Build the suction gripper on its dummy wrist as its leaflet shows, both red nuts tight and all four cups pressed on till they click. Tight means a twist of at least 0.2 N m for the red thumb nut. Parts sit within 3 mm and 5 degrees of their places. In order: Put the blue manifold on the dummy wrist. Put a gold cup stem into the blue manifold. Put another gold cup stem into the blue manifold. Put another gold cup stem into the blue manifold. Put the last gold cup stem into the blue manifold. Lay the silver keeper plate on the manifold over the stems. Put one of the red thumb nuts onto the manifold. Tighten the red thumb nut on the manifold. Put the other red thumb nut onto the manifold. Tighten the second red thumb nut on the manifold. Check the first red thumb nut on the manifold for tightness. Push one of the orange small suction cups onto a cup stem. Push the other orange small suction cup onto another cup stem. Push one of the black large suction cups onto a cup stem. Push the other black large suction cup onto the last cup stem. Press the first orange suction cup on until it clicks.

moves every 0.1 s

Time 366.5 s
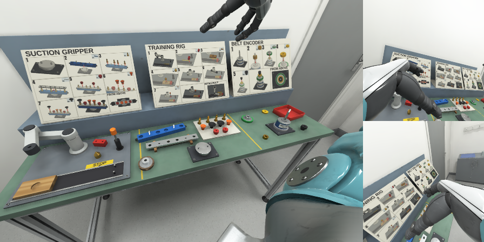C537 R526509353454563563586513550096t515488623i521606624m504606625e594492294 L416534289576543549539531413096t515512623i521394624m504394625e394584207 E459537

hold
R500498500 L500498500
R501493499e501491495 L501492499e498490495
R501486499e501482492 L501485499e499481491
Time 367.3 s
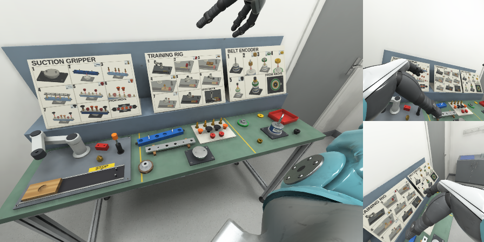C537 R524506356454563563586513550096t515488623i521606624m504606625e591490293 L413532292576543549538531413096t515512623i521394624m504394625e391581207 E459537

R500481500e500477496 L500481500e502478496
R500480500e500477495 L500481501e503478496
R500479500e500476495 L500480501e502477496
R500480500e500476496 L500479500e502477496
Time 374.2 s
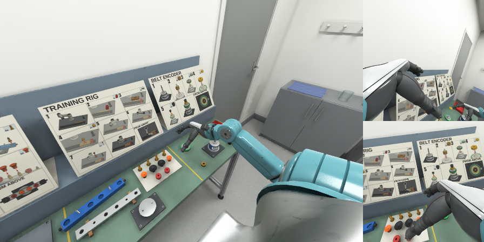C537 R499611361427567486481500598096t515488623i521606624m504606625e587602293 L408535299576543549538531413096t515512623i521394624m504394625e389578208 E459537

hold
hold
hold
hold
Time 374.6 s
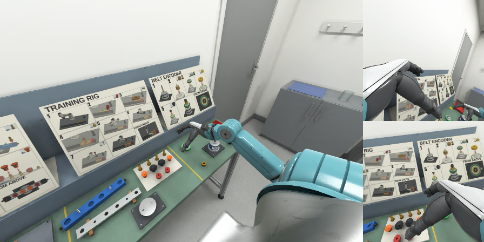C537 R499611361427567486482500598096t515488623i521606624m504606625e587602293 L408535298576543549539531413096t515512623i521394624m504394625e389578208 E459537

hold
hold
E503502
E521514
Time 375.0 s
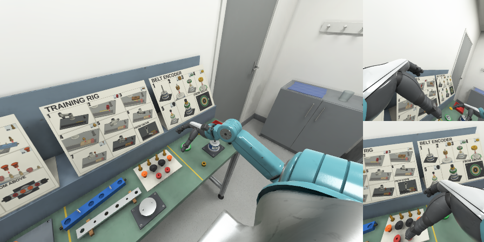C537 R500611361427567487482500598096t515488623i521606624m504606625e588602293 L408535299576543549538531413096t515512623i521394624m504394625e389578208 E459537

E550533
E578550
E590558
E580552
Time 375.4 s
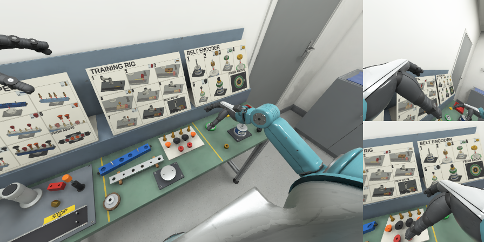C548 R536607357426567507510500600096t515488623i521606624m504606625e602598268 L431531323586543526513531406096t515512623i521394624m504394625e387575242 E475548

E552534
hold
hold
hold
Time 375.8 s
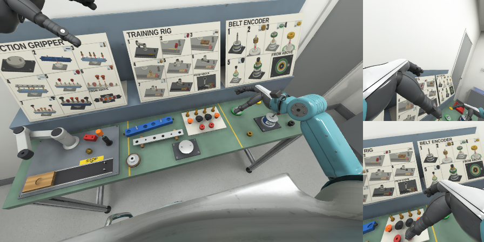C554 R558605350429567520527500596096t515488623i521606624m504606625e607596250 L448529335590543510496531405096t515512623i521394624m504394625e391572263 E485554

hold
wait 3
Li499500500m500507500
Li497500500m500533494
Li495500500m501556473
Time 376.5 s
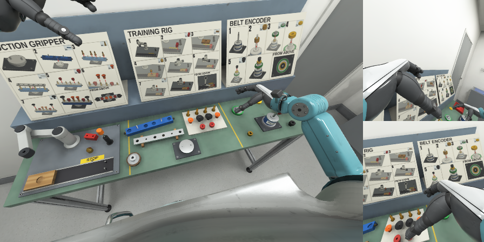C554 R559605350429567521528500596096t515488623i521606624m504606625e607596250 L449529336590543510495531405092t515512623i519394624m504415623e391572263 E486554

Li495500500m502552457
Lm502529460
Lm501509477
Lm500502491
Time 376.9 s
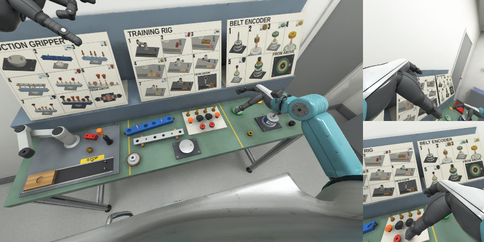C554 R559605350429567521528500596096t515488623i521606624m504606625e607596250 L449529336590543510495531405072t515512623i515395624m506456579e391572263 E486554

Lm500501494
hold
hold
Ri498500500m500487500
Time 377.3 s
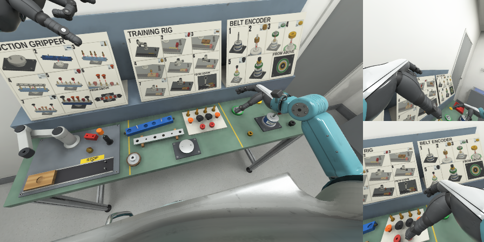C554 R559605350429567521528500596096t515488623i521606624m504606625e607596250 L449529336590543510495531405072t515512623i515395624m506457574e391572263 E486554

Ri496500500m500461491
Ri495500500m501443468
Rm502453453
Ri498500500m502476459
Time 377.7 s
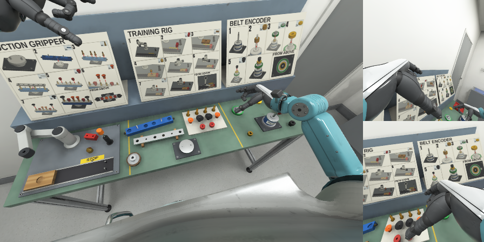C554 R559605350429567521528500596073t515488623i516604624m505546588e607596250 L449529336590543510495531405072t515512623i515395624m506457574e391572263 E486554

hold
hold
hold
hold
R499503517t500505501i499495501 L501516502498498501500t500495502i500511502
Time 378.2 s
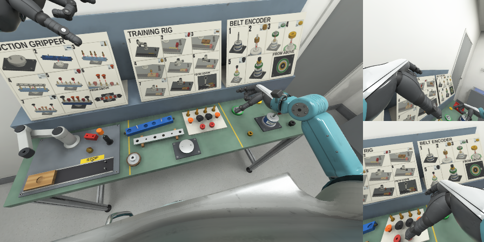C554 R559605350429567521528500596072t515488623i516606624m506544575e607596250 L449529336590543510495531405072t515512623i515395624m506457574e391572263 E486554

R497507534t500511501i499489501 L502533504497496503500t500489502i500516502
R496517542t500512501i500489501 L502544505496495504500t500489501i500516501
R497527541500501500500t500513500i500488500 L502548505495494504500t500488500i500511500
R498539532t500512500i500487500 L503551505495494505500t500490500i500511500
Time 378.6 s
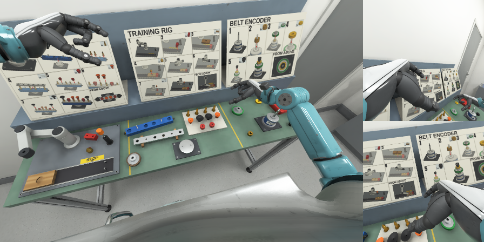C554 R557612366428567520528500596053t515501624i515593625m506544575e603597264 L449546338586548513501525403051t515500625i515412625m506457574e391580257 E486554

R498547521t500513500i500487500 L503550505495494505500t500489500i500505500
R497551513t500514500i500487500 L503551505495493505500t500488500i500504500
R496549509t500512500i500488500 L503551506495493504500t500498500i500503500
R493538507t500510500i500488500 L503550506495494504500t500488499i501516498m500500498
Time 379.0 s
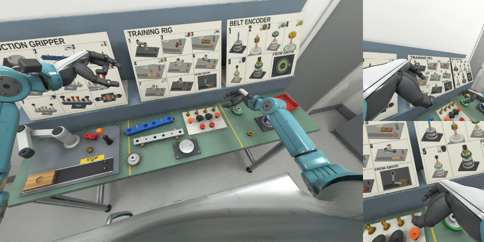C554 R556632373428566521528500596029t515516624i515576625m506544575e596600268 L450569340581555518509518402035t515488625i515419626m506457574e393587250 E486554

R491526505t500509500i500495500 L502550506495494505500t500499500i500502500m500499500
R492515503t500507500i500495500 L502550505495493505500t500497500
R494508502t500501499i500496499m500500499 L503551505495493505500m500500501
R497504501t501512497i502483496m500500497 L503551506495494505500
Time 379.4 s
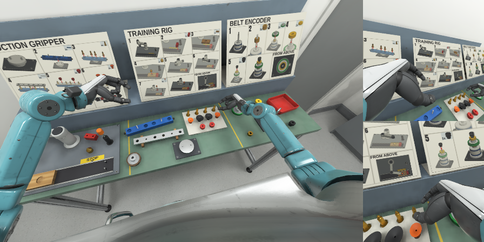C554 R553640375428567521528500596017t515525624i515569625m506544574e592602270 L451591343575562521518511402031t515485625i515422626m506456574e398594245 E486554

R498502501t500499500i500499500m499500500 L503550506495494505500
Rt501511498i501492498m500500499 L503551506495493505500
R500500500t499496501i499507502m500500502 L503551506495493504500
Rt500503500i500497500m501500500 L503550505495493504500
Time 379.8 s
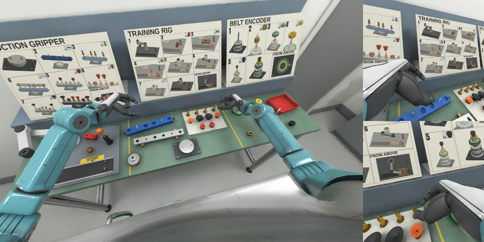C554 R552641375429567521528500596006t516531623i516561624m506544573e591602271 L452613346569568523526505404031t515485625i515421626m506457574e404599243 E486554

Rt499495502i499506502m500500501 L503550505495494505500
L504548506495494505500
L504544506496495504500
Rt500499500 L505535504498496503500
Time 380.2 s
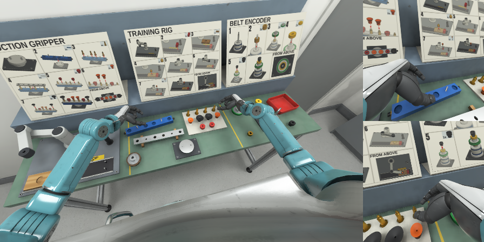C554 R552641375429567521528500596014t515527625i515566625m506544574e591602270 L454634348563574523534500406031t515485625i515421626m506457574e413603243 E486554

L505525502
L503515501
L502508501
L501504501
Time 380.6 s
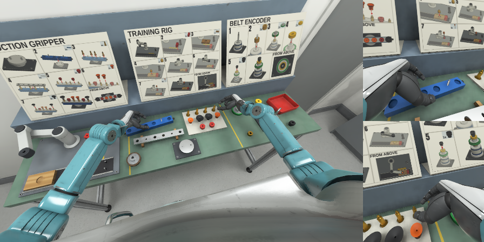C554 R552641375429567521528500596014t515527624i515567626m506544574e591602271 L455642349561575524535501406031t515485625i515421626m506457574e416605244 E486554

L501502501499500500500
hold
L500500500
hold
L500500500
L501501500
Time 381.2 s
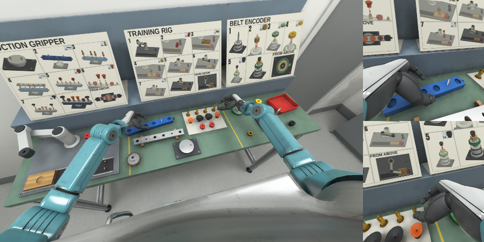C554 R552641375429567521528500596014t515527624i515567626m506544574e591602271 L455643349561575523535500406031t515485625i515421626m506457574e417605244 E486554

L503509501
L505516502
L506517502
L505515502
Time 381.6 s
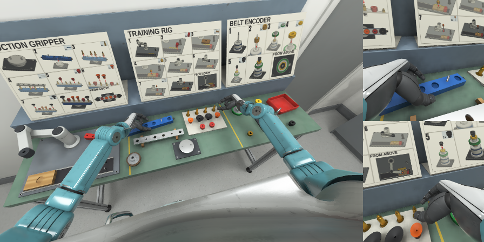C554 R552641375429567521528500596014t515527624i515567626m506544574e591602270 L457648350562575523535500406031t515485625i515421626m506457574e419605245 E486554

L503509501
hold
hold
Lt500496500i500503500
Lt500494500i500505500
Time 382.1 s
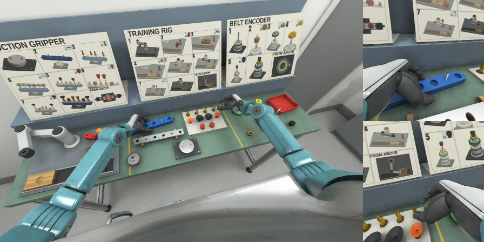C554 R552641375429567521528500596014t515527624i515567626m506544574e591602271 L458650350561575523535500406030t515484625i515422626m506457574e420605246 E486554

Lt500494500i500505500
Lt500495500i500506500
Lt500495500i500506500
Lt500495500i500506500
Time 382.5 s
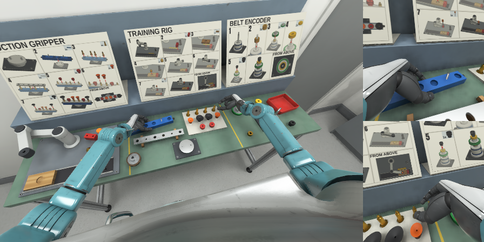C554 R552641375429567521528500596014t515527624i515567626m506544574e591602270 L458650350561575523535500406020t515478625i515428626m506457574e420605246 E486554

Lt500495500i500501500
Lt500493498i500508498
Lt501479494i502522494m500500497
Lt503467487i505534486
Lt504464485i506537484m500500497
Lt504464485i507537484m500500497
Lm500500497
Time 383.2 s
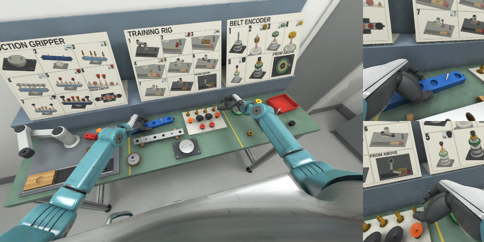C554 R552641375429567521528500596014t515527624i515567626m506544574e591602271 L458650350561575523535500406016t515474624i515430625m506457570e420605246 E486554

Li506537484m500500497
Lm500500497
L499498500
L500490500m500500497
L502480499
